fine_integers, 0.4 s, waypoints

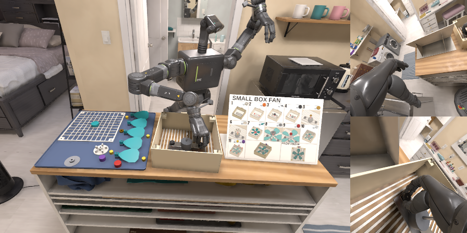R 549 -275 36, 0 0 -100, 100 2 0, 19, tips 14 30 124, 24 63 125, 6 65 125, -10 42 58, -22 41 53. L 262 239 441, 0 0 -100, -100 0 0, 96, tips 15 12 123, 21 -106 124, 4 -106 125, -13 -107 122, -28 -104 102. Base. Camera 1128 -680 640, -76 35 -55, 40 92 3
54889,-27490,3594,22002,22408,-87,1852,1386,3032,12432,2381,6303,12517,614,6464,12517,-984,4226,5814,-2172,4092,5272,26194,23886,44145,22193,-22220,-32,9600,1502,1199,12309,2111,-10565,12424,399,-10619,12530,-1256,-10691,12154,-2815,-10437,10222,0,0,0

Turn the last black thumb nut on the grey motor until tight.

54892,-27393,3589,27617,14751,1,387,1586,3603,12309,2313,5998,12432,607,6049,12383,-990,4239,5799,-2124,4053,5236,26185,23914,44193,22197,-22230,-29,9600,1500,1198,12309,2112,-10565,12424,399,-10619,12530,-1256,-10691,12154,-2815,-10437,10222,-1,2,-1
